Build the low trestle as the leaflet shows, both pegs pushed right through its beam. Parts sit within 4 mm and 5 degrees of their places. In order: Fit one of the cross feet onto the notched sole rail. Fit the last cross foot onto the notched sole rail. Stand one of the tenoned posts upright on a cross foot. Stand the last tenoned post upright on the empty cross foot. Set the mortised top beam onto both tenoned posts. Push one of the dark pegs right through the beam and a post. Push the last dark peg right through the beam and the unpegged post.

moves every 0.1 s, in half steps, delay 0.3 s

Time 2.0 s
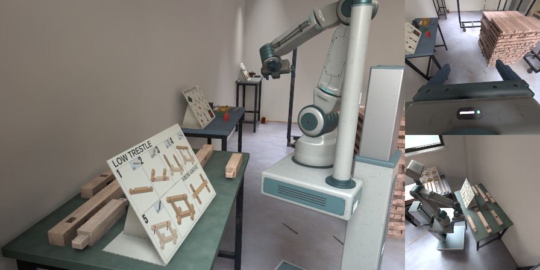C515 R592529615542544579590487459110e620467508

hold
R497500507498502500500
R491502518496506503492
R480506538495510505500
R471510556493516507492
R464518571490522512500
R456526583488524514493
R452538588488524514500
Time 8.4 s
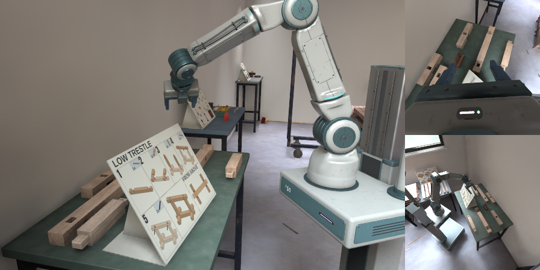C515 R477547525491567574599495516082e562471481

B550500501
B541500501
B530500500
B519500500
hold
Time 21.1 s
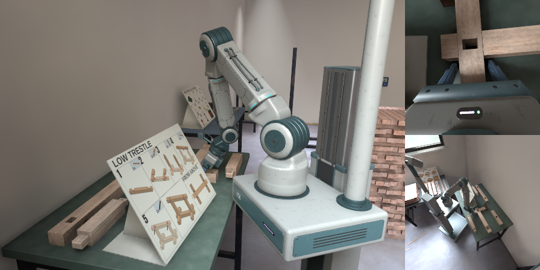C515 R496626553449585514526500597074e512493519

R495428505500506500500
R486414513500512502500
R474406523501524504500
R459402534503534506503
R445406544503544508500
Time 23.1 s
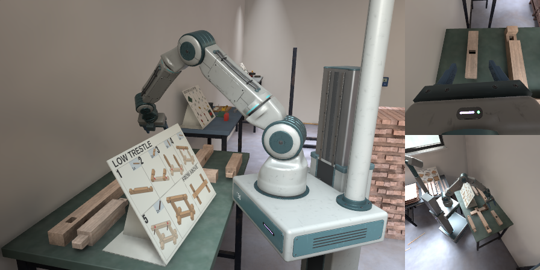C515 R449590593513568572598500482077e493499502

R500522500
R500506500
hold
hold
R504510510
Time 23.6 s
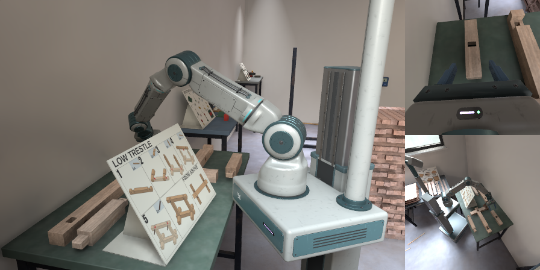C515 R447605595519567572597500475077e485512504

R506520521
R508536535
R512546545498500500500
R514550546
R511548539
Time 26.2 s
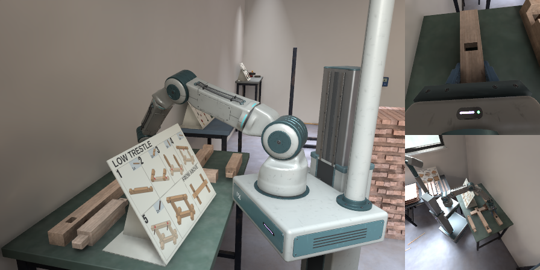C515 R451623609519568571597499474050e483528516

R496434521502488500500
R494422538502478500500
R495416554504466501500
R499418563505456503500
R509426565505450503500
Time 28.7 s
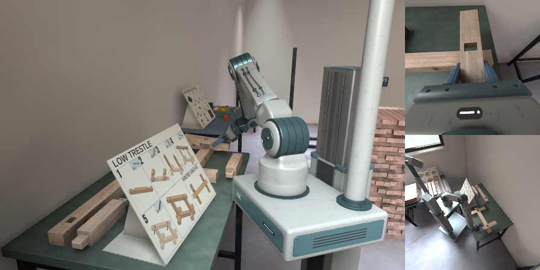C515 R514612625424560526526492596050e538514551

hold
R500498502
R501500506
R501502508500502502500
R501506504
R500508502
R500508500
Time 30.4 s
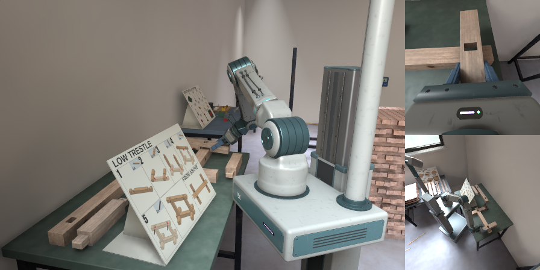C515 R514616627427563525525492596050e537518553

R500504498
R499500494
R499500494500502500500
R499502496498502500500
R500504498496500503500
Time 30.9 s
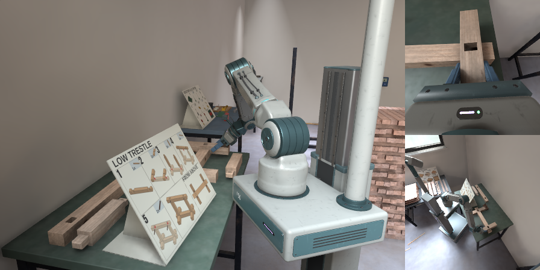C515 R514619627429567524525491597050e535519553

R500508498494500503500
R500510498492500501500
R500510498490500502500
R502510500
R502510500496500503500
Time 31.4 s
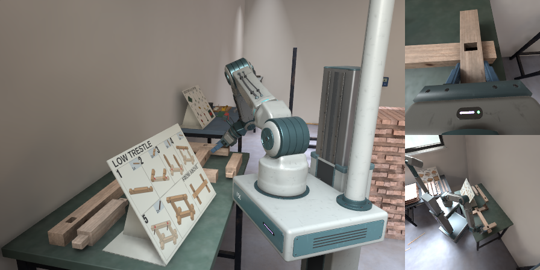C515 R514620626429567523526494596050e535520553

R500510500
R500508500
R500504500
hold
hold
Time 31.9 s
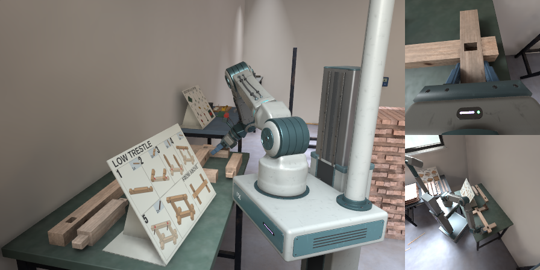C515 R514623626428567519526500597050e536523555

R500500500
hold
hold
hold
R500500500500500500524
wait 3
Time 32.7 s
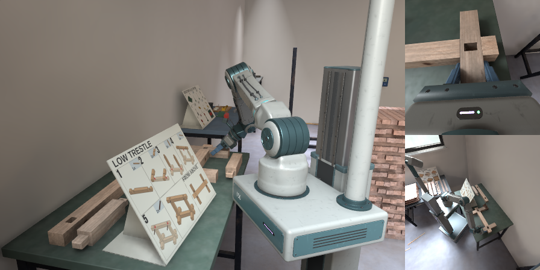C515 R513623626428567519526500597052e536523555

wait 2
R502492500
R504482499498500500500
R506468497
R505454493500504500500
R509442484500514498500
R514440473499526496500
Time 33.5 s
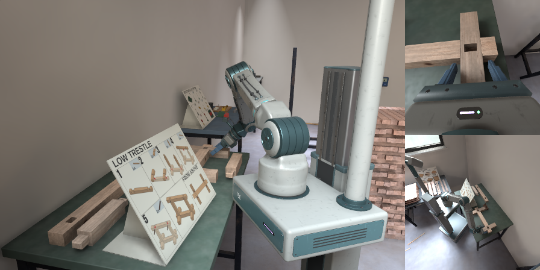C515 R514621626428567519526500597074e536522554

R515444457499540494500
R517452444497550492500
R521460435495558493500
R524470431493564493500
R526478426493566493500
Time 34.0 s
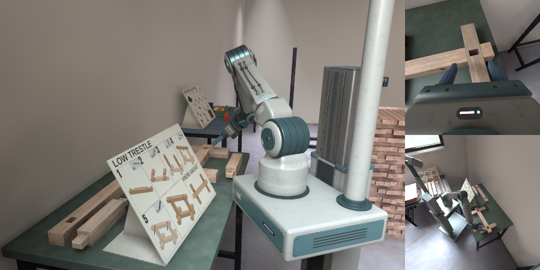C515 R517607620435569532544500590074e533505543

R526484426493564493500
R527494424491564494500
R527502422491566495500
R527510420491566495500
R525514423489564498500
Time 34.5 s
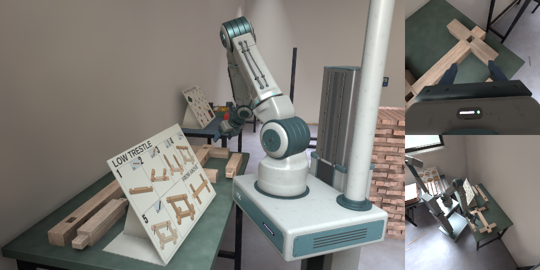C515 R524599601466574557586501550074e528484519

R524518431492558499500
R520518442494550499500
R513516457496536499500
R508512474498524498500
R504506489
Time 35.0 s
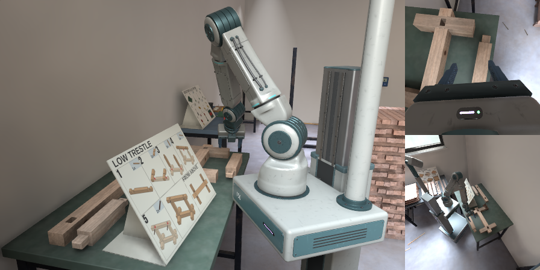C515 R531602579503581559600501493074e514481499

hold
R500498500500500500500
hold
R500502502
R503514508498500500500
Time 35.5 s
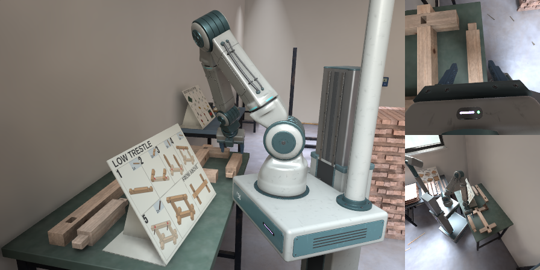C515 R533605572515582556597500474074e506484494

R506526513
R508546521
R511562527498502500500
R511564527
R510556523
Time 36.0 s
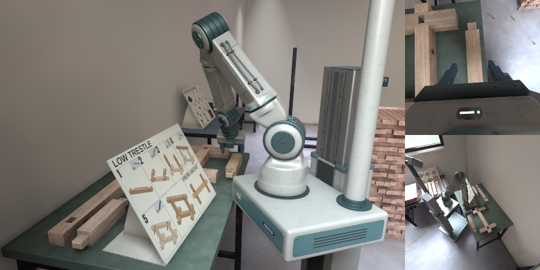C515 R534607574515582555597500474074e506486497

R507544517
R504534513
R503524508
R503514504
R500506502
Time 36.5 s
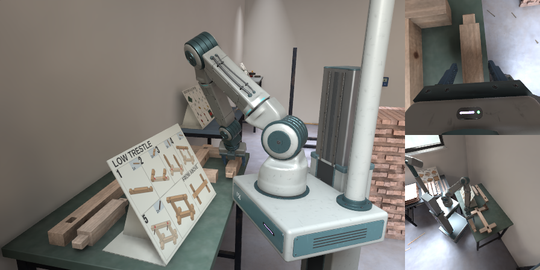C515 R537623580515583554596500473074e499499513

hold
hold
R500500500500500500460
R500500500500500500460
R500500500500500500460
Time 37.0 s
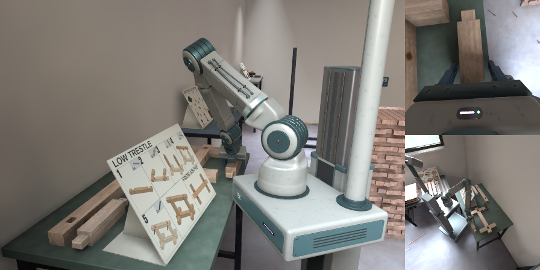C515 R537626581515583554596500473074e498503515

R500500500498500498460
R500500500500500498490
R500500500500500500490
R500500500500500500490
hold
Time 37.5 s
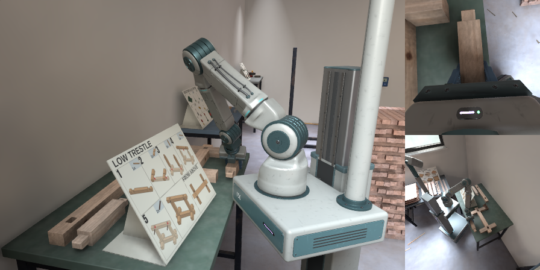C515 R537626581516583554596499473045e498503515

hold
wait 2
R502490500
R500478500
R497462505500502502500
R490446512503502506500
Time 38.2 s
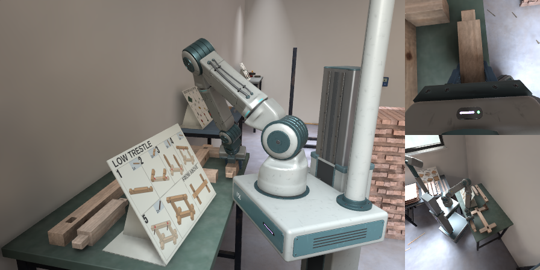C515 R537626582516583554596499473045e498503515

R476432527504506511500
R465424541507510517500
R449424558510514525500
R437424570511516530500
R432424575511518537500
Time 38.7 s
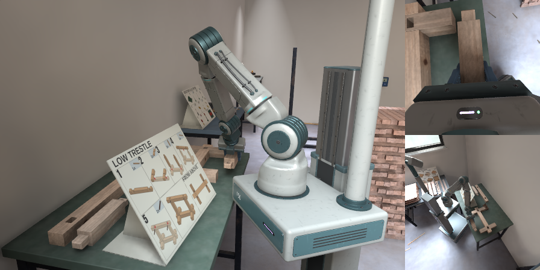C515 R534615584513582555596504471045e505492510

R432424577510520543500
R432426577506522548500
R432428577503522552500
R439436572499520555500
R446444564496520556500
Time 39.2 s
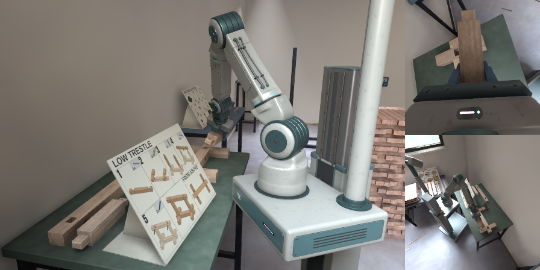C515 R518595603498579561584535458045e521482510

R455452557490518557500
R460460550486518557500
R469466546480518558500e597532558
R472478537474518559500e596542558
R481488530468516558500
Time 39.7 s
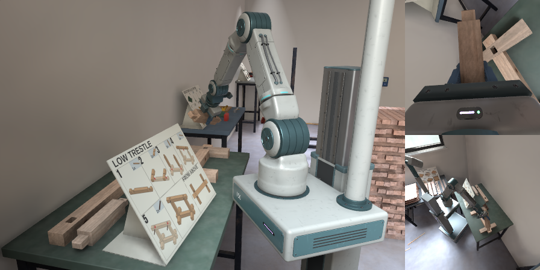C515 R502579621473574562547566442045e545481522

R494498523463514555500
R502508514458514552500
R509518503454512549500
R515528495451510545500
R525538490448510540500
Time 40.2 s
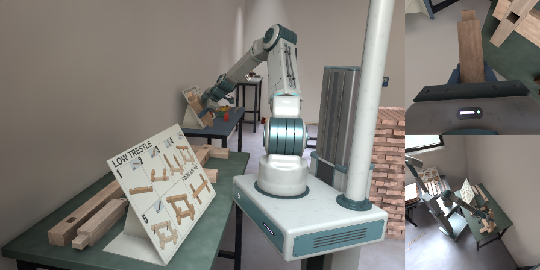C515 R496573631445567550501560420045e570492537

R524544486453508531500
R520544486463504521500
R514536489474502513500
R509526492485500507500
R503516495494500503500
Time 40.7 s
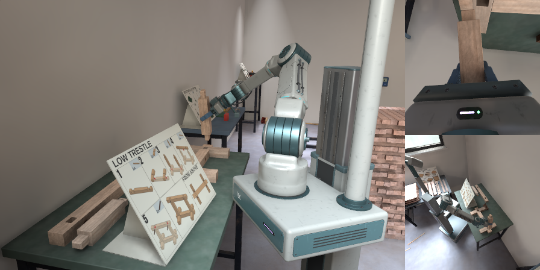C515 R500581630424559528476514404045e586508546

hold
hold
hold
hold
R498494500
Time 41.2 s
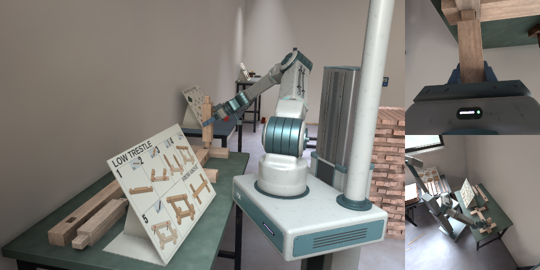C515 R502587628421557521474500403045e588513548

R494490499
R489490498500498502500
R487494498
R492498499
hold
hold
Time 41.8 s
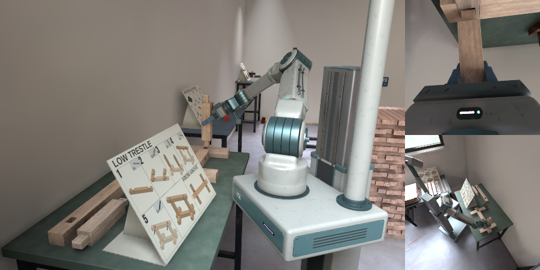C515 R501586628420557520475500403045e587513548

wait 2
R500500498
R500502498
R500504498
R500506498
R500506500
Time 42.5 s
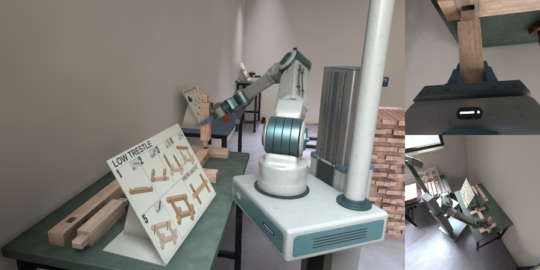C515 R500586628420557520475500403045e587513549

R500506500
R500508500
R500510498
R500510500
R500510498
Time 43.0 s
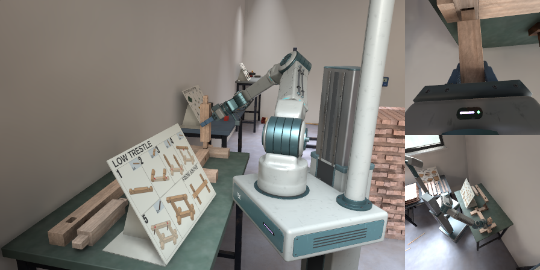C515 R500587628420557520475500403045e587514549

R500510498
R500508498498500500500
R500508498
R500510498
R500510498
